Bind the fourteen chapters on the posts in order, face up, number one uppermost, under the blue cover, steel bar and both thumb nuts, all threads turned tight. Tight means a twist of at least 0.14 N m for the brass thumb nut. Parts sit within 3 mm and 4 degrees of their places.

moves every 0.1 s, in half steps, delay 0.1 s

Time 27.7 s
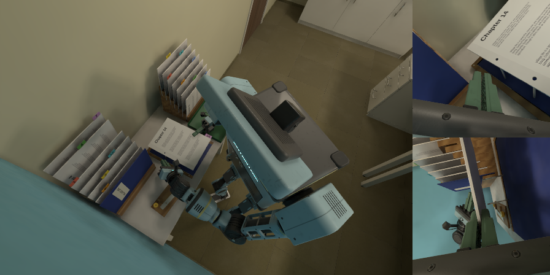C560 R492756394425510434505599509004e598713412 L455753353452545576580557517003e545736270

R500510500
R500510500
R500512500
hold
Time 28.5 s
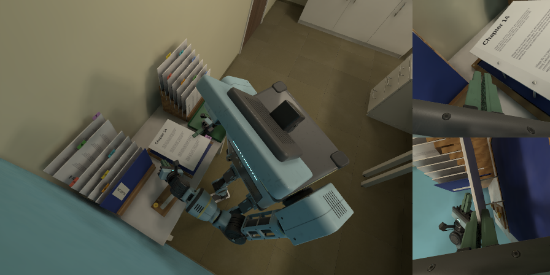C560 R492759394425510434506599509004e597714411 L455753353452545576580557517003e545736270

R497508497512500495500
R499506498510500497513
R500502500506500498500
hold
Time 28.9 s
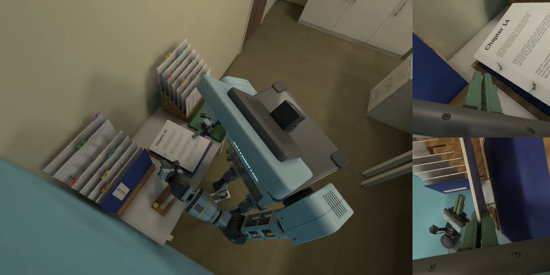C560 R491761393426519436510598518016e598712413 L455753353452545576580557517003e545736270

hold
hold
hold
R500504500506500498500 L508500485500498500500
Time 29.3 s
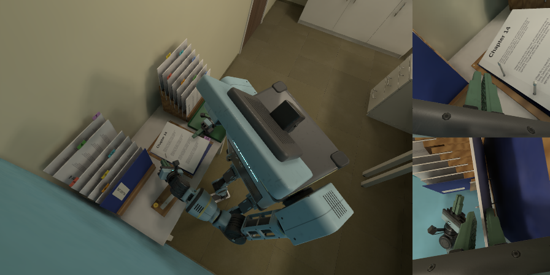C560 R491761393426520436510598518017e598712413 L455753353452545576580557517003e545736270

R501510502512500495500 L517500464500496500500
R503512503516500491500 L527504440500490500500
R505516506519500489500 L536504422501484502500
R506520510524500488500 L543504403503478503500
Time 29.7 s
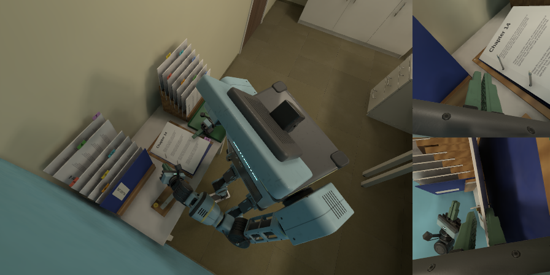C560 R492763394427529438515595528017e599709416 L459753343448545573579557522003e554741262

R509524516528500484500e498464547 L547502392503474503500
R511528522531500481500e494456561 L550504389503472503500
R513530528533500483500e488454563 L550504389501472502500
R512522526528500487500e489462549 L548500387501470502500
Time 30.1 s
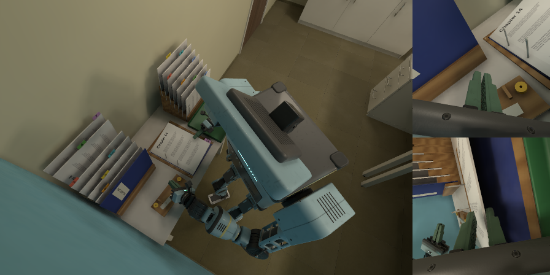C560 R494769397432551447526584547017e598701428 L470754319434542562572558538003e576746252

R513514521519500489500e498478520 L551506385502468499500
R514494522509500495500e514488488 L551500385501468502500
R516480525e522490473 L551500385500468500500
R509470516500496500500e519494476 L554500385500468497500
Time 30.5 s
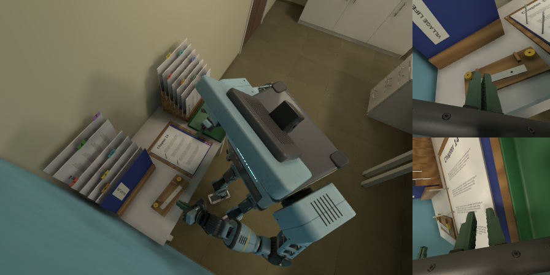C560 R497770403436561454531576557017e600697428 L481754294421542545561558554003e598745246

R495464497497490500500e505508485 L554496385500468500500
R474462475492480499500e484532500 L554498385499468498500
R458462457489472499500e460550518 L554498385499470498500
R445466439489464499500e434556546 L551498396500474497500
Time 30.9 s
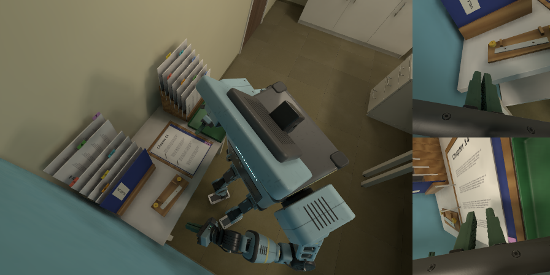C560 R494762400441559444525578557017e596703428 L493753269413543525548557566003e617738243

R442472423489458496500 L542498411500480497500
R451476413490454495500 L531498431499486498500
R465482407493454492500 L522500455
R477486406496454493500 L510500478500496500500
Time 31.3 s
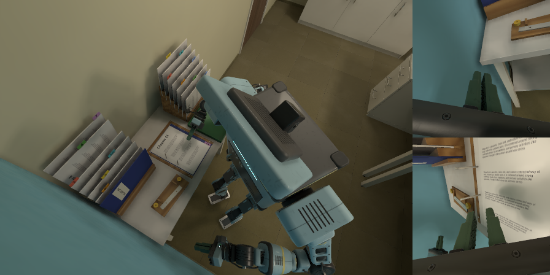C560 R483756383465556425509582556017e573714443 L501753252412545513540557572003e627732239

R489484407499454490500
R498480409502456490500
R505474411505456490500 L500500500
R513468420508460491500
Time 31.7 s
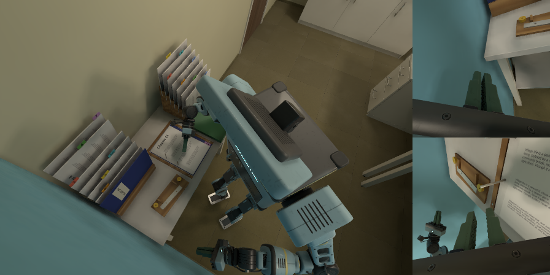C560 R481753363496557418495582558017e545720449 L502753250411545512539557572003e627732239

R515464432506464492500e386516493
R512466453505474493500e419512488
R508470472503484497500
R505480488
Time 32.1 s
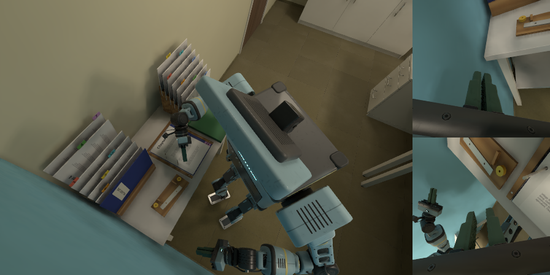C560 R483746350517561423486579559017e527722448 L502753250411545512539557572003e627732239

hold
R500498500500500500500
hold
hold
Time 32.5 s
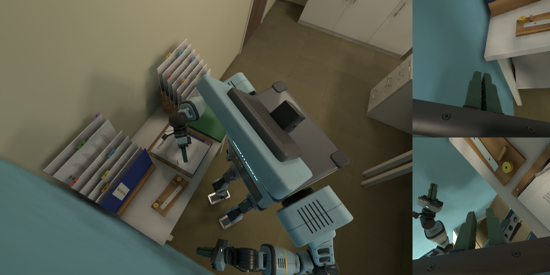C560 R484744349519562424484579560017e524722448 L502753250411545512539557572003e627732239

B500500499
B500499494
B501497485
B501494474
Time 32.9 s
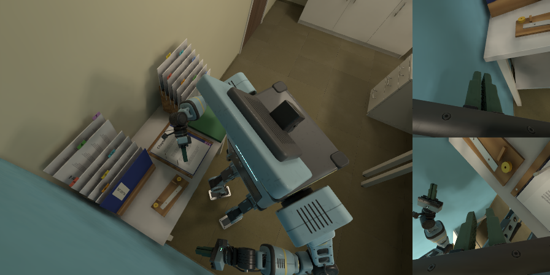C560 R484744351518562423486579560017e526722449 L500753251412545514540557571003e625732238

B501491464
B502489454
B502487446
B502486438
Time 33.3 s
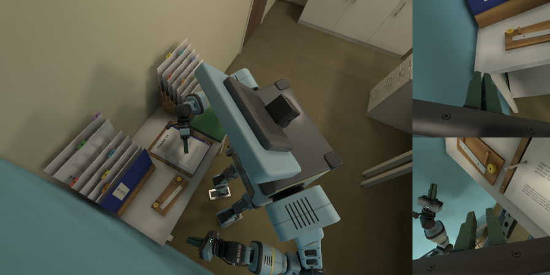C560 R485744366507562422494579561017e540722457 L487753265414545526550557565003e609732235

B503485432
B503483428
B502482424
B502482422
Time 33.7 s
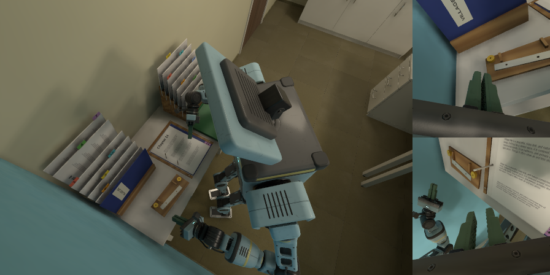C560 R490744389490562422508579561017e564722466 L470753290422545544563557553003e583732235

B503482423
B503483424
B502483427
B502484431
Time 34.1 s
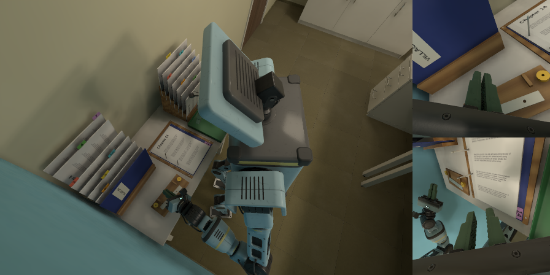C560 R501744412472562426522579558017e591722470 L459753321435545561573557537003e555732240

B502485436
B502487444
B502489452
B502491461
